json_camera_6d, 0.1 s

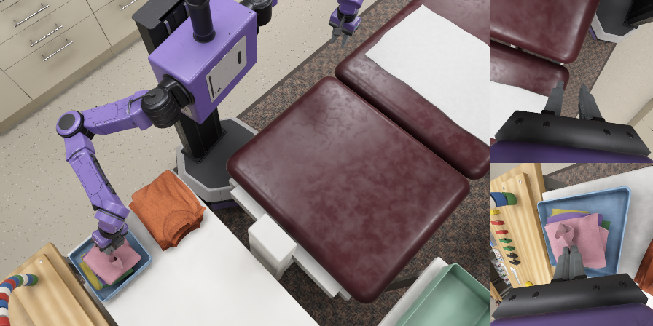R -431 272 1153, -32 63 71, 59 -44 67, 4. L 352 -456 1362, 4 39 92, -80 -54 27, 30. Base. Camera 2024, -4 -40 -92
{"right": {"position": [-0.431, 0.272, 1.153], "rotation": [-0.737, -0.635, 0.232, 0.594, -0.445, 0.670], "gripper": 0.004}, "left": {"position": [0.352, -0.456, 1.362], "rotation": [-0.601, 0.743, -0.293, -0.798, -0.540, 0.267], "gripper": 0.030}, "base": [0.000, 0.000, 0.000]}

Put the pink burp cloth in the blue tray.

{"right": {"position": [-0.422, 0.265, 1.171], "rotation": [-0.753, -0.617, 0.227, 0.548, -0.399, 0.735], "gripper": 0.006}, "left": {"position": [0.352, -0.456, 1.362], "rotation": [-0.601, 0.743, -0.294, -0.798, -0.540, 0.267], "gripper": 0.030}, "base": [0.000, 0.000, 0.000]}
